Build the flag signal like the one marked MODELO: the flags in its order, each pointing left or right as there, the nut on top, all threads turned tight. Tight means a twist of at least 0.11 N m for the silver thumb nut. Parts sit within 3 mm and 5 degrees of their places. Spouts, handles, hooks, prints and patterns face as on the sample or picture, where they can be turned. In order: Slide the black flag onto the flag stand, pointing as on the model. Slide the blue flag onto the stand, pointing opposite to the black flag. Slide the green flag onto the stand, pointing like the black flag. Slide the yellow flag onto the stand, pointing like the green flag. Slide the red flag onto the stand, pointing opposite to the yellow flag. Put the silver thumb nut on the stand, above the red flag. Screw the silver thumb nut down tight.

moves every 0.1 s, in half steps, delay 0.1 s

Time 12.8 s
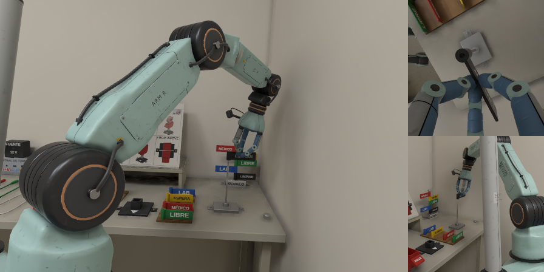C509 R532549469474596506583520552000t500493645i509506647m495502645e492473402

hold
R500502500
hold
hold
R500516500
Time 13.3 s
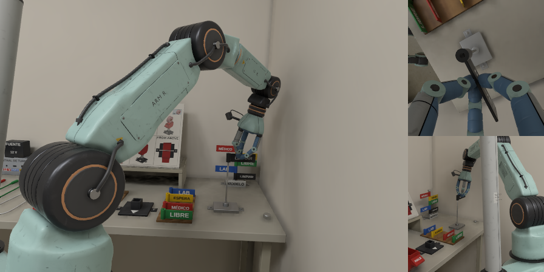C509 R532550469474596506583520552000t500493645i509506647m495502645e492473402

R500536500502502502500
R500558500
R502572500
R500578500
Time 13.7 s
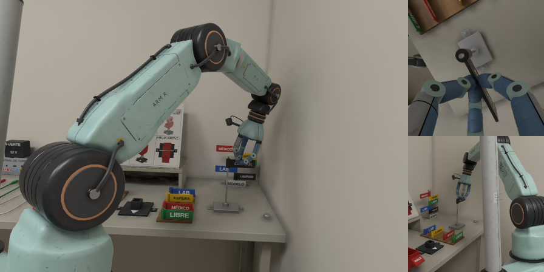C509 R532557469473596507584520551000t500493645i509506647m495502645e493474402

R500580500
R500580500
R500576500
R500566500
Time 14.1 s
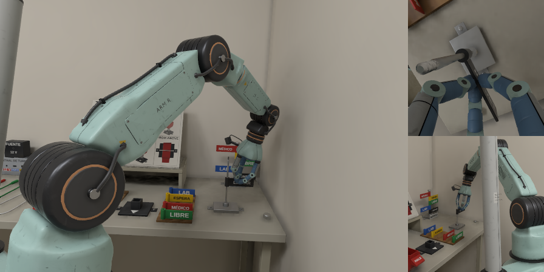C509 R532575469473596506584520551000t500493645i509506647m495502645e496480406

R500552500
R500536500
R500522500t500516491i478486484m520490485
R500510500t500506498i492495496m507496496
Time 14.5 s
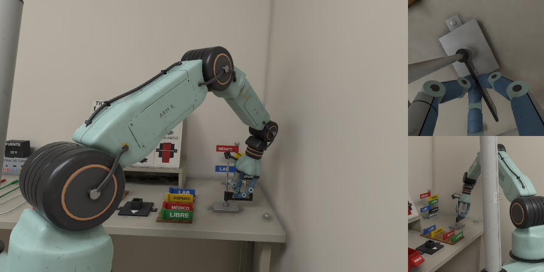C509 R532586469473596506584520551000t500493645i509506647m495502645e498485408

Rt500499500i501500500m499500500
Rt500497500i502501500m497502500
Rt500495499i504502499m496502499
Rt500493500i505503499m493505500
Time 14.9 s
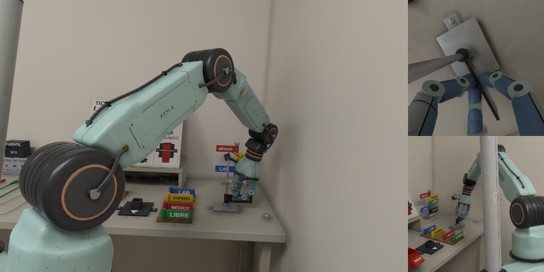C509 R532588469473596507584520551004t500491646i511507648m492503646e498485408

Rt500493501i505502499
Ri502501500m495504501
R500498500t500496500i502500500m496503501
R500484500i501500500
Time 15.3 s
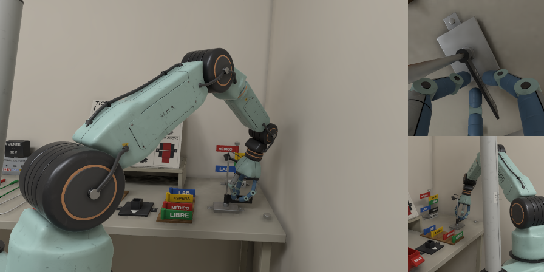C509 R532588469473596507584520551017t500484646i515509646m486507646e498485408

R500464500
R502442498
R502422496
R502402494498500500500
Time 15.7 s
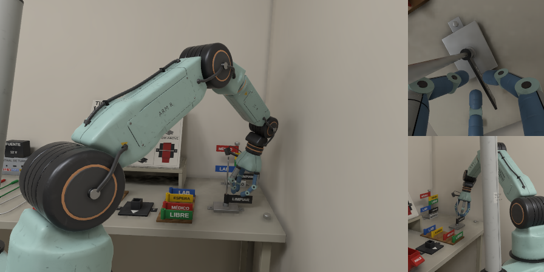C509 R532580469473596507584520551021t500481646i516509646m484509646e497482407

R498386492
R490382492498500502500
R478386495498500504500
R452410508496500506500
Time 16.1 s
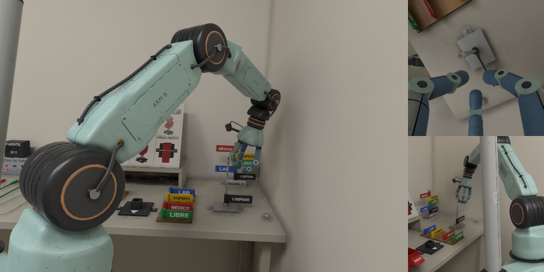C509 R532557468473596506584520551022t500481646i516509646m484509646e493473402

R429440523496500506500
R410478538496500504500
R398510547496502504500
R396536551496502506500
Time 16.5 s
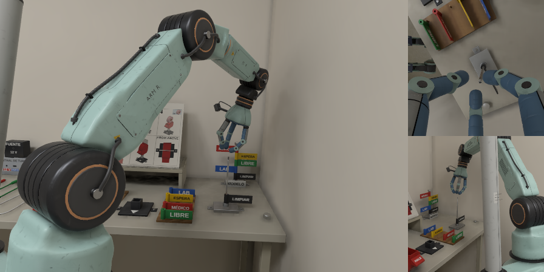C509 R517543472470595504583524550022t500481646i516509646m484509646e485468401

R402552553
R410564550498500504500
R414574546498500504500
R428588539
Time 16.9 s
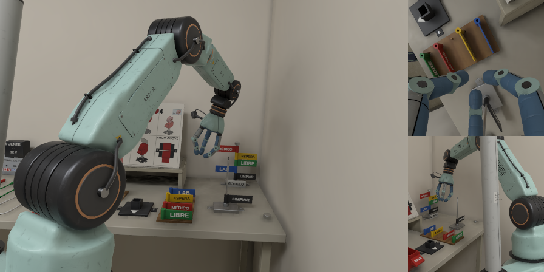C509 R496554483467595502583528549022t500481646i516509646m484509646e479470407

R439598533500502504500
R459596522
R475584513500500502500
R488566507
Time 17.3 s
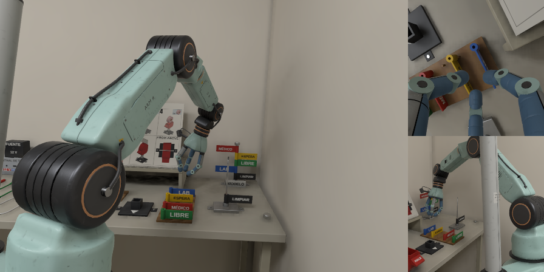C509 R482574490465594501582530548022t500481646i516509646m484509646e476478416

R496544502
R500522500
hold
hold
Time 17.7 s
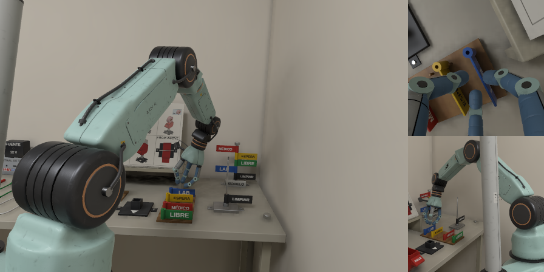C509 R481584491465594501582530548022t500481646i516509646m484509646e477482419

hold
R500510500
R502522500500502498500
R502530500
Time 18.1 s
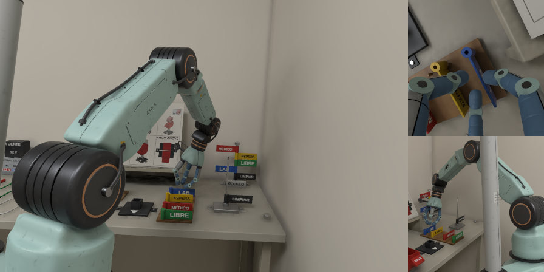C509 R481586491465594501582530548022t500481646i516509646m484509646e477483420

R500528500
R500526498
R500522500t500504500i496498500m504498500
R500514500
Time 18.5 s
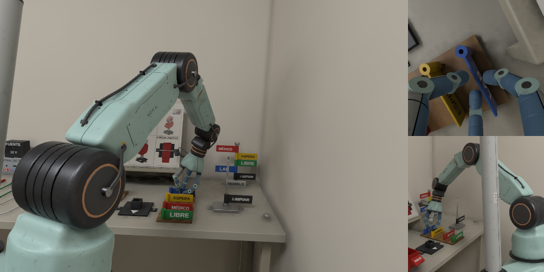C509 R481592491466594501583530547022t500481646i516509646m484509646e477485421

Ri496498500m504498500
Rt500504501i496497500m505498500
Ri496497500m504498500
Rt500504500i496497500m504497500
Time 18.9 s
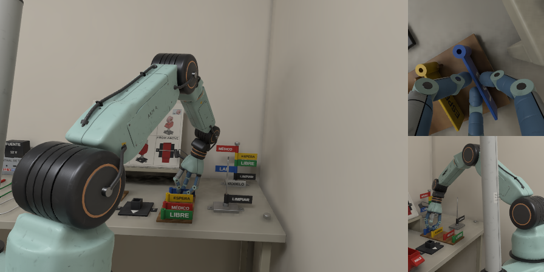C509 R481593491466594501583530547011t500486647i512507647m489507647e478486422

Rt500506500i497499500m505497500
Ri500500499m501500500
Rt500507496i488493493m510495494
Rt500514490i476487483m520490485
